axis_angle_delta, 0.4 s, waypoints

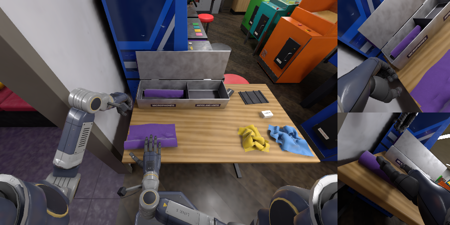R 328 94 9, 47 3 -88, 88 6 47, 56, tips 97 76 68, 27 142 98, 5 152 103, -17 145 98, -37 115 94. L 497 207 172, 7 -2 -100, -97 25 -7, 22, tips 15 -28 125, 21 -66 126, 4 -66 126, -13 -66 121, -28 -68 110. Base. Head 0 52. Camera 107 1 660, 61 0 -79, 0 -100 0

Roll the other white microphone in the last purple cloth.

right position: 0.0 0.0 0.0; gripper: 2.9; thumb: -4.1 2.8 0.6; index: 0.0 0.1 -0.1; middle: 0.0 0.1 -0.1; ring: 0.0 0.0 0.0; little: -0.3 0.7 -0.7
left position: 0.0 0.0 0.0; gripper: 2.2; thumb: 0.0 0.1 0.0; index: 0.0 0.0 0.0; middle: 0.0 0.0 0.0; ring: 0.0 0.0 0.0; little: 0.0 0.0 0.0
base: 0.0 0.0 0.0
